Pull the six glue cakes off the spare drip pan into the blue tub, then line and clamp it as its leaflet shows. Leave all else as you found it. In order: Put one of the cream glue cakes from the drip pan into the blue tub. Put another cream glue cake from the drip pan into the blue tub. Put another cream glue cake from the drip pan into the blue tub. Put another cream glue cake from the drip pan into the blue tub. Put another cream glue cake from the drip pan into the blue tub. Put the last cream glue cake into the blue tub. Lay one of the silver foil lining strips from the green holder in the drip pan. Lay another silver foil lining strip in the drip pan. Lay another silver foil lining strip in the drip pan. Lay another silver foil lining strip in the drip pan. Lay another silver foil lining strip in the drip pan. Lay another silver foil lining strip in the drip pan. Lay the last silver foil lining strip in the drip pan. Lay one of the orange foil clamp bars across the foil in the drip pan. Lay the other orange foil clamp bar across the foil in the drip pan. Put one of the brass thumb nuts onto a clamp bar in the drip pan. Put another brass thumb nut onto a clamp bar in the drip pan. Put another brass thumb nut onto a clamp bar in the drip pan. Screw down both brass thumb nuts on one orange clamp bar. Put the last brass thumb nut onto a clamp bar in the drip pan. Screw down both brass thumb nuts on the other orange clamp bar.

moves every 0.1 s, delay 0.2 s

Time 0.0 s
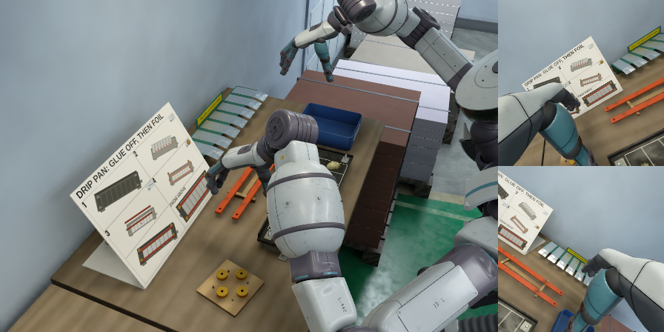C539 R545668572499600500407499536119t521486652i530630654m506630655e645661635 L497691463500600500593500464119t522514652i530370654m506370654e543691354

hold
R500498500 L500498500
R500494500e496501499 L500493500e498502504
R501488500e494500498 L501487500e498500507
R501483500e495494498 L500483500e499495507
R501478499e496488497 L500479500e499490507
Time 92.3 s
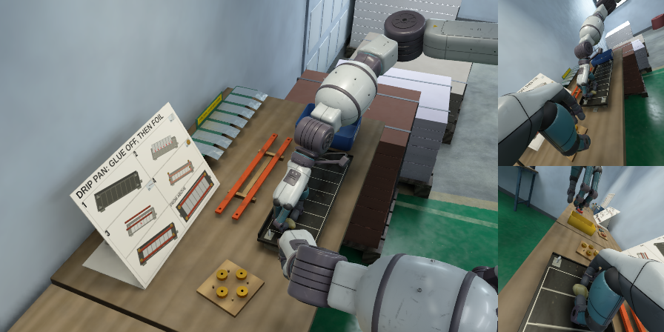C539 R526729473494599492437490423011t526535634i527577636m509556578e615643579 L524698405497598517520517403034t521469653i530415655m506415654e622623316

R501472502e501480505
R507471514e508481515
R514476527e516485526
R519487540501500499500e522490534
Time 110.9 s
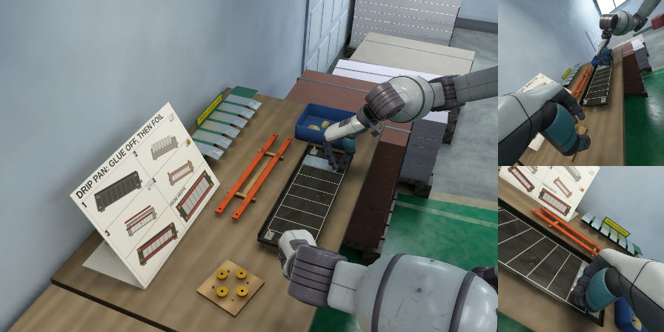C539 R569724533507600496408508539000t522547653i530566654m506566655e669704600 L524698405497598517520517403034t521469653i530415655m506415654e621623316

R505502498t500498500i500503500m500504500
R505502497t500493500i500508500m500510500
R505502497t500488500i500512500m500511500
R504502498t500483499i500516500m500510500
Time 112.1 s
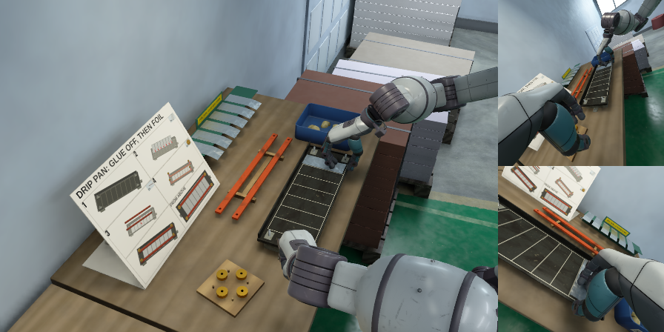C539 R572724531507600496408508539036t522531653i530589653m505587654e669705600 L524698405497598517520517403034t521469653i530415655m506415654e622623316

R509502497499500497500i500498501m501497500
R493503504i500494501m500495500
R476503511500500498500i500491501m500496500e488493499
R467502515501501499500i499495501m500498500e486491499
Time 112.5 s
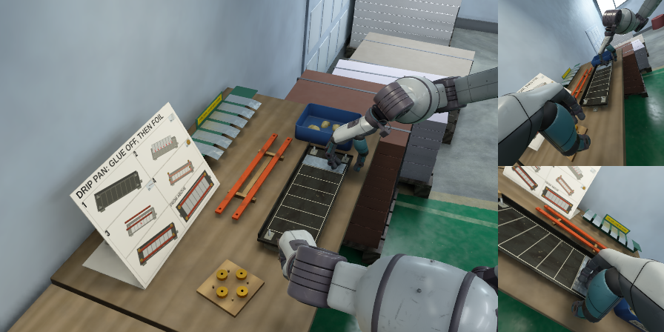C539 R575723530509599495409511540042t521530653i530596655m506589654e670705600 L524698405497598517520517403034t521469653i530415655m506415654e621623316

R465502516501500501500e488492499
R466502515502500504500e491494499
R470499514502500505500e492495500
R479485510501500504500i501505500e490491501
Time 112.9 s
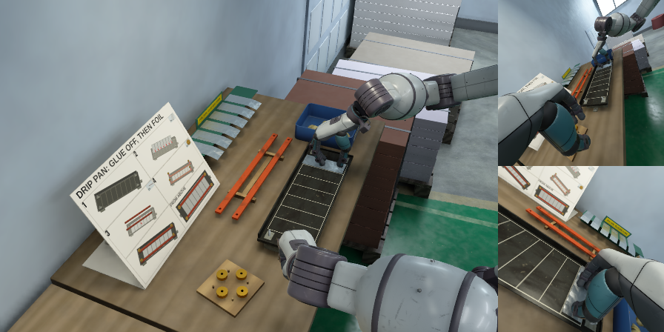C539 R561723536509600496409510540035t521529653i529583655m506586654e665702599 L524698405497599517520517403034t521469653i530415655m506415654e622623316

R487473506
R493479503i501500500
Ri500499500
R500500500
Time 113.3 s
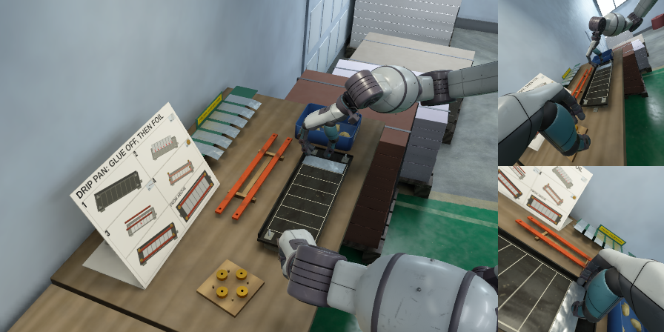C539 R553716540505600497409505540037t521530653i530587655m506586654e660699599 L524698405497598517520517403034t521469653i530415655m506415654e622623316

hold
hold
R499500503501500501500
R492497519503500506500
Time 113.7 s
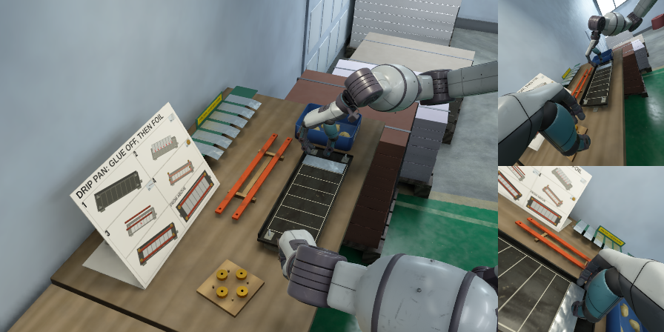C539 R553716540505600497409505540036t521530653i530586655m506586654e659698599 L524698405497598517520517403034t521469653i530415655m506415654e622623316

R484494536505500512500
R481492545506500514500
R481493547506500515500e524493520
R480493546506500516500e525494519
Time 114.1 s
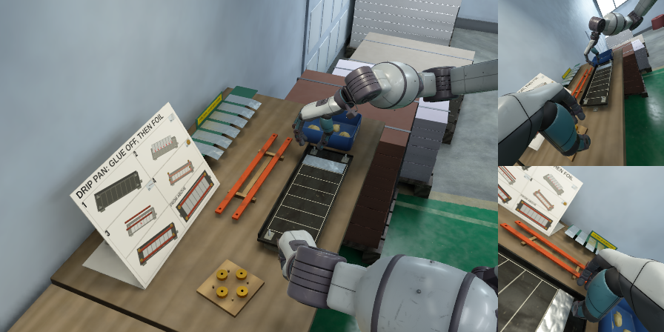C539 R548714550494600503409493540036t521530653i530586655m506586654e663697603 L524698405497598517520517404034t521469653i530415655m506415654e622623316

R480493545506500516500e524496515
R480493545506500515500e522498512
R480493546506500515500e521499510
R480494546506500516500e520501509
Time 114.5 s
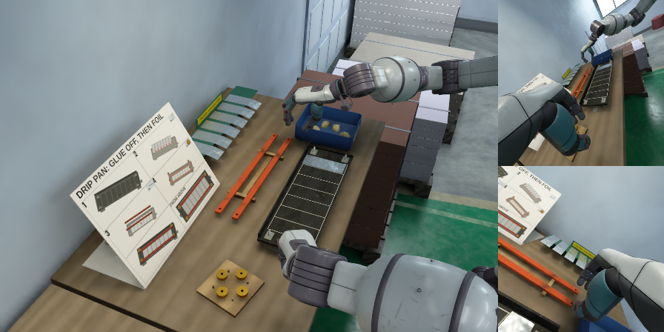C539 R539710571472595512413470538036t521530653i530586655m506586654e673694610 L524698405497598517520517403034t521469653i530415655m506415654e622623316

R480494546506500516500e518502507
R480495546507500516500e516505504
R480494545507500516500e513507500
R480494546506500516500e510509497
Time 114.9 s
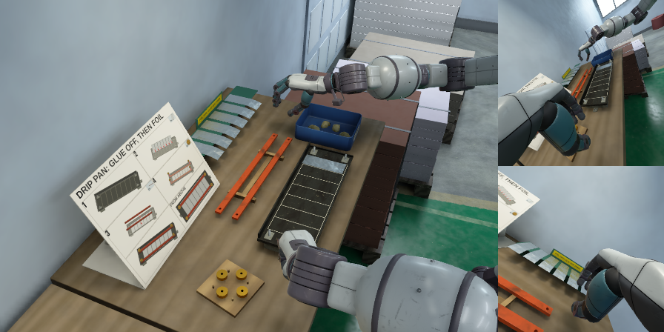C539 R530707591453586521422449535036t521530653i530586655m506586654e680694614 L524698405497598517520517403034t521469653i530415655m506415654e622623316

R481494543506500515500e506510495
R488499527504500509500
R496500509502500504500
hold
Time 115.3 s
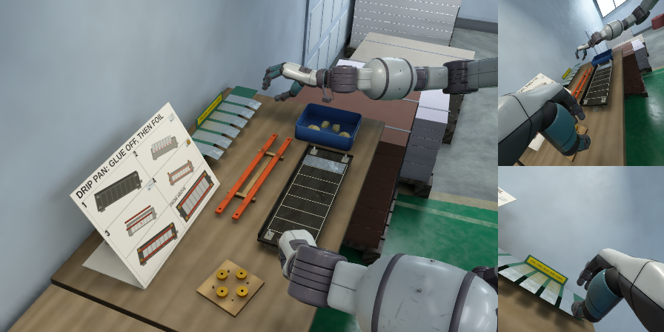C539 R521703610437572528434431529036t521530653i530586655m506586654e684696614 L524698405497598517520517403034t521469653i530415655m506415654e622623316

hold
hold
hold
R490516504
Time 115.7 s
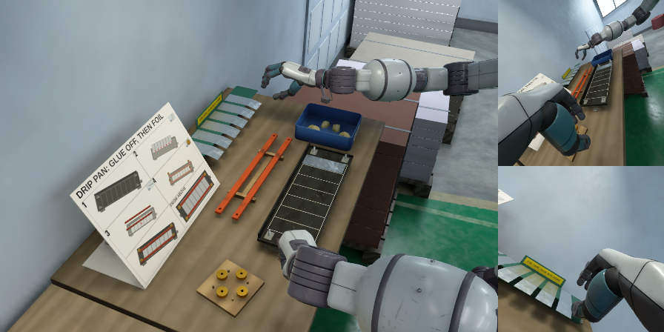C539 R521703610435571528435429528036t521530653i530586655m506586654e685697613 L524698405497598517520517403034t521469653i530415655m506415654e622623316

R481532508
R478539508e484515482
R479534508e484512483
R481522507e484507487
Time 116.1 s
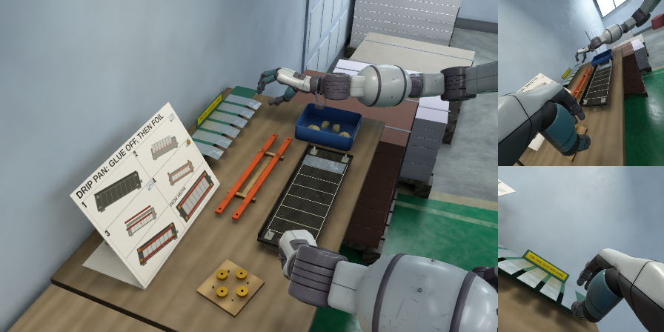C539 R516712613436571528435430528036t521530653i530586655m506586654e682700610 L524698405497599517520517403034t521469653i530415655m506415654e622623316

R484511506e485503491
R485504507e486500493
R487503506t500502500i500497500m500499500e487499494
R493500503t500506500i500494500m500495500e493498497
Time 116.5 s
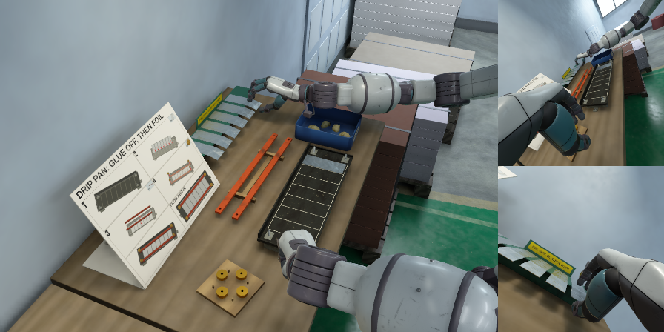C539 R508720616435571528435429528036t521530653i530586655m506586654e675703604 L524698405497599517520517403034t521469653i530415655m506415654e621623316

R499497499i500494500e499499500
R503495499t500505500i500494500m500495500e502499502
R504495499t500504500i500494500m500495500e502499503
R503494499t500504500i500494500m500495500e502498503
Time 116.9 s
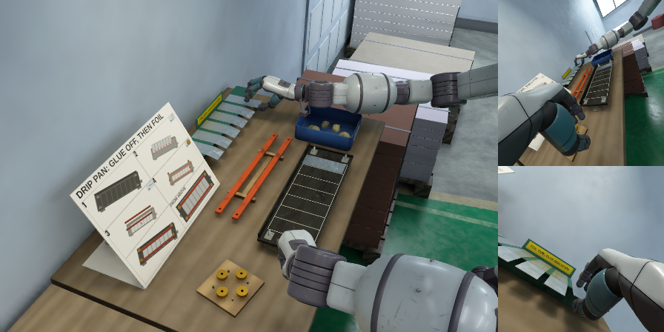C539 R505720617435571529435429529026t522535653i530581655m506582654e672703603 L524698405497598517520517403034t521469653i530415655m506415654e622623316

R502495499t500505500i500494500m500495500e502498503
R502496499t500505500i500494500m500495500e502498503
R503496499t500505500i500493500m500495500e502498503
R503494499t500505500i500493500m500495500e502498503
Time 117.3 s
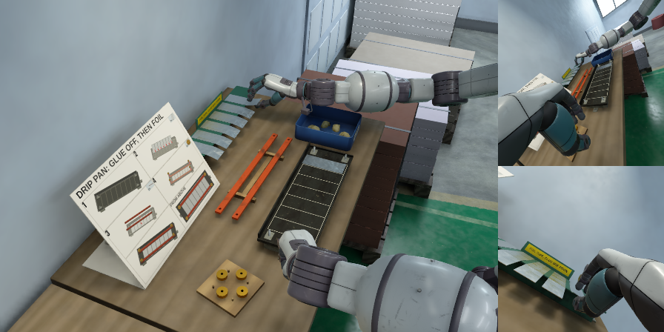C539 R506718616435571529435429529014t522540653i530573655m506576654e673702604 L524698405497598517520517403034t521469653i530415655m506415654e622623316

R503494499t500505500i500494499m500495500e502498503
Rt500505500m500495500e501499501
R500499500t499505500m500495500
Rm500498500
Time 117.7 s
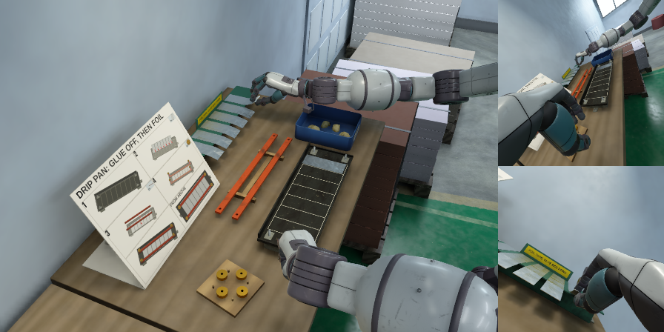C539 R508716616435571529435429528002t522546654i530566655m506570655e674701606 L524698405497598517520517403034t521469653i530415655m506415654e621623316

Rt500505498i500496499m500500499
Rt501509496i500493497m500499498
Rt501512495i499490496m500497498
Rt501511496i499492497
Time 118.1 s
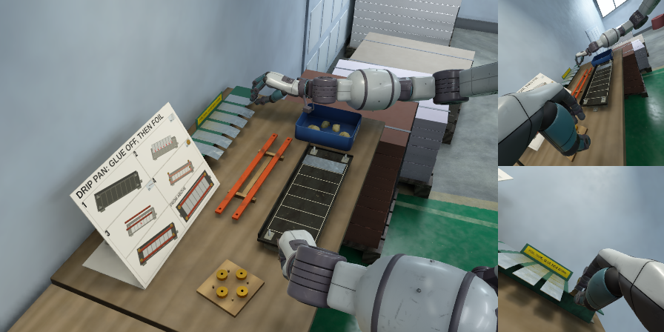C539 R508716616435571529435429529000t522547654i530566655m506567654e674701606 L524698405497598517520517403034t521469653i530415655m506415654e622623316

Ri499492497
R500497500
R502478499
R505458498e501480516
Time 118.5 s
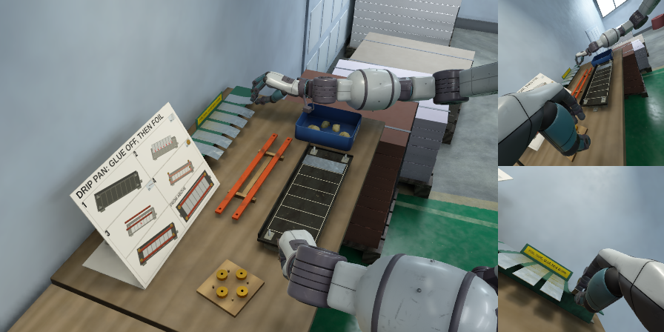C539 R508715616435571529435429529000t521548653i529565654m506567654e674701606 L524698405497598517520517403034t521469653i530415655m506415654e622623316

R508448495t501511496e502476519
R510452493e502478516
R510463485e502486511
R512473477e503493506
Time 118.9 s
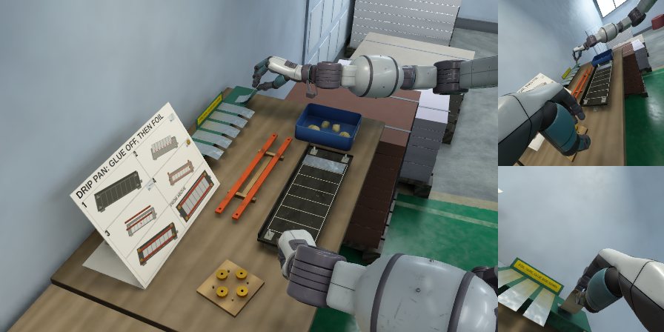C539 R510698614435570529436429529000t521549653i529565654m506567654e675695611 L524698405497598517520517403034t521469653i530415655m506415654e621623316

R516488465e504503500
R519493457e504509496
R521499452e503513493
R521500451e501513491
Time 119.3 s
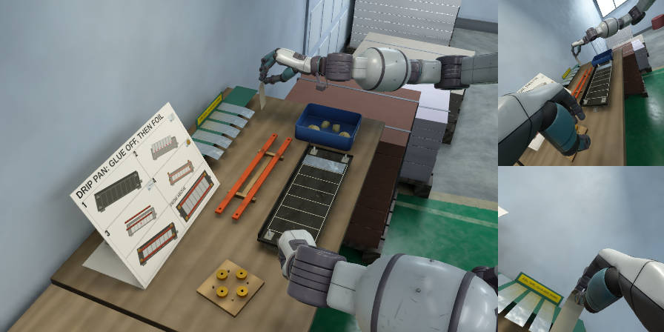C539 R516688602435571528435429529000t521549653i529565654m506567654e676692613 L524698405497598517520517403034t521469653i530415655m506415654e622623316

R520500451e499513490
R520501451e498514488
R520501451e496515487
R521501451e494515485
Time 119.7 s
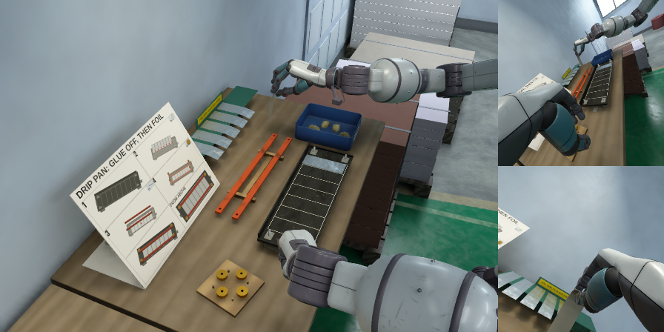C539 R525688581435571528435429528000t521549653i529565654m506567654e677697610 L524698405497598517520517403034t521469653i530415655m506415654e622623316

R521501451e493516484
R521500451e491515482
R521501450e490516480
R520500451e489516478
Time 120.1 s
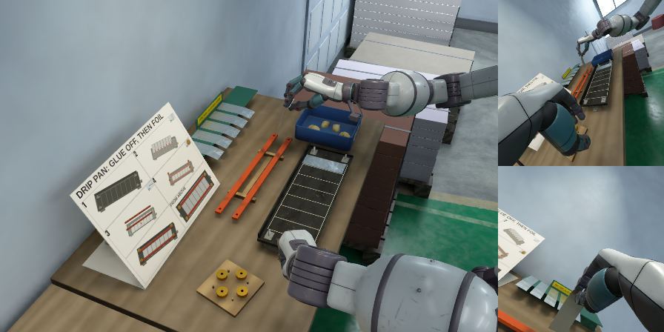C539 R534689560435571528435429528000t521549653i529565654m506567654e675704604 L524698405497598517520517403034t521469653i530415655m506415654e621623316

R519501453e488516477
R518502456e489515477
R516504464e491513480
R512504473e495510484
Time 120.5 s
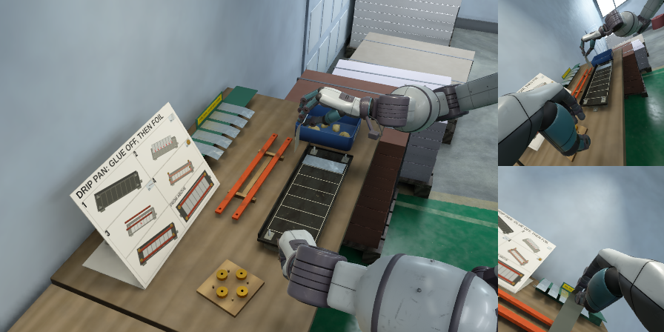C539 R543689539435571528435429528000t521549653i529565654m506567654e671711595 L524698405497599517520517403034t521469653i530415655m506415654e622623316

R509507482e499508489
R505508490e502506494
R503511496e504505498
R502509499
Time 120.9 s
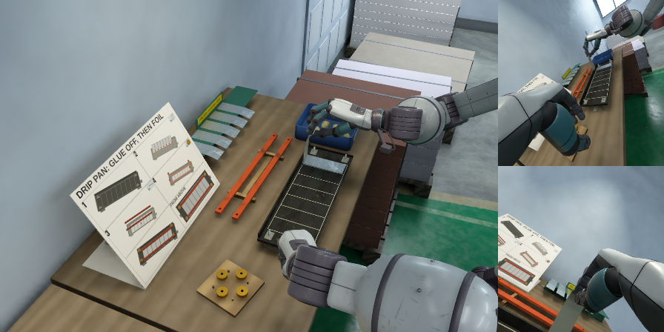C539 R548691529435571529435429529000t521549653i529565654m506567654e669715588 L524698405497598517520517403034t521469653i530415655m506415654e622623316

R502505500
hold
hold
hold
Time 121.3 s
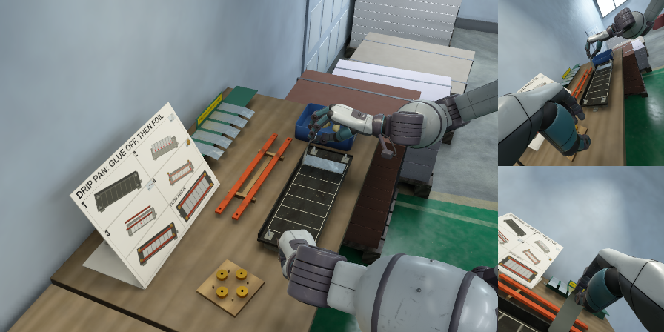C539 R549694528435571529435429529000t521549653i529565654m506567654e670717588 L524698405497598517520517403034t521469653i530415655m506415654e622623316

hold
R497508501498502501500
R496516501496503502500
R502519498496502499500
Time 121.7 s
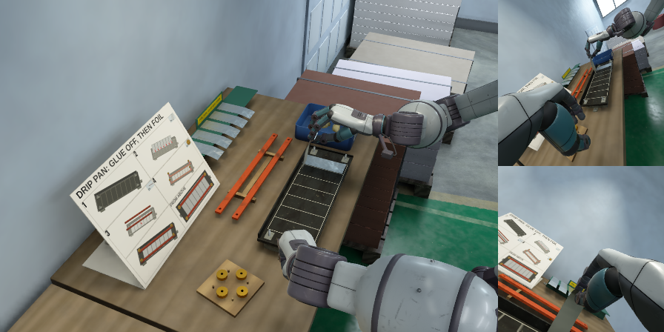C539 R548695528435571529435429529000t521549653i529565654m506567654e671717588 L524698405497598517520517403034t521469653i530415655m506415654e622623316

R511517495497501496500e507506497
R516516493496501493500e505505497
R517516493495500490500e503505496
R516515493495500487500e500504494
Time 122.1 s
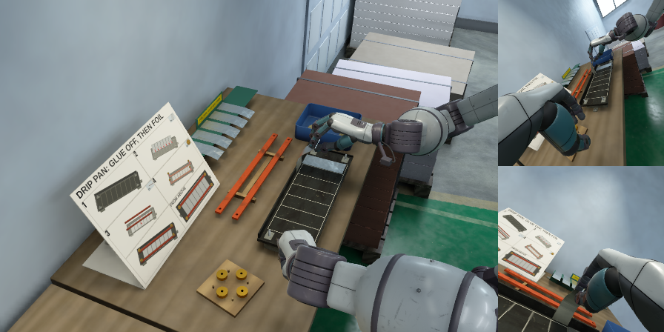C539 R551703527438574526434433535000t521549653i529565654m506567654e673721585 L524698405497598517520517403034t521469653i530415655m506415654e622623316

R515515494494500485500e497503493
R512514494493500484500e494502492
R509514495493500483500e491502491
R507513497493500483500e489500491
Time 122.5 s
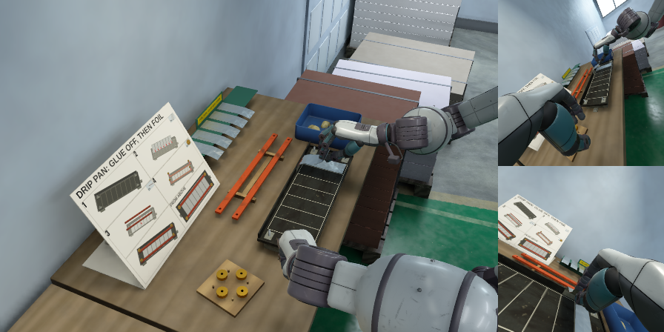C539 R558710524454587519423450540000t521549653i529565654m506567654e674722583 L524698405497598517520517403034t521469653i530415655m506415654e622623316

R505513498493500483500e488500491
R503512499493500483500e487500490
R501512500493500483500e486499489
R500511500493500483500e485498489
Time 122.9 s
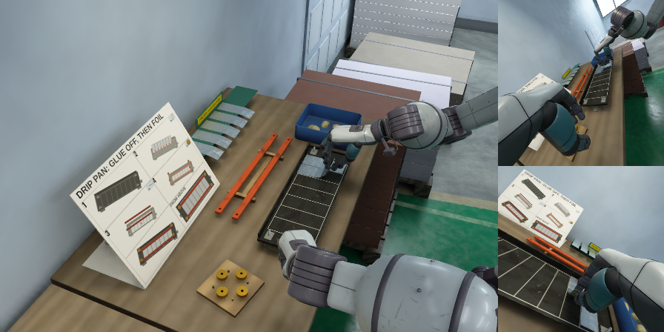C539 R562717522477597509414475544000t521549653i529565654m506567654e670723579 L524698405497599517520517403034t521469653i530415655m506415654e621623316

R500510500494501484500e486497490
R500510500495500487500
R500510500496500490500
R501508500
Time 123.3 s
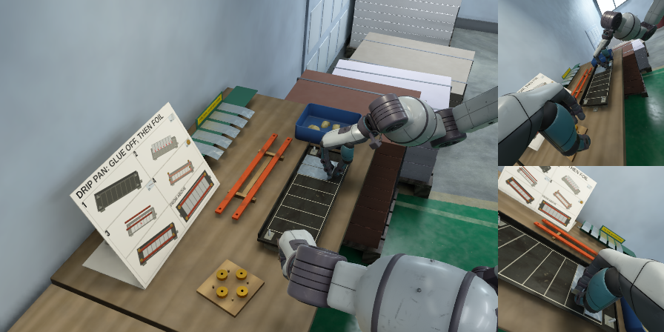C539 R563722521501600499411501546000t521549653i529565654m506567654e665723575 L524698405497598517520517403034t521469653i530415655m506415654e622623316

R501504500t501508498i500494498
R502504500t500503499i500498499m500499500
R503504499500500499500t500501500i500501500m500501500
R504504499t500500499
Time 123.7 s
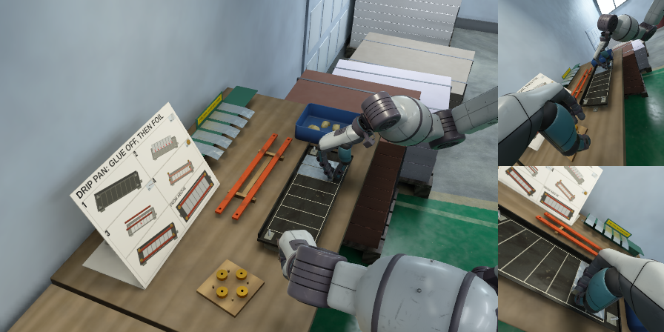C539 R563724521507600496411508546000t521548653i529564654m506566654e663723573 L524698405497598517520517403034t521469653i530415655m506415654e622623316

R504503498t500500499i500501500m500502500
R505503498t500500499i500501500
R506503498t500498500i500503500m500504500
R506502498t500493500i500509500m500507500
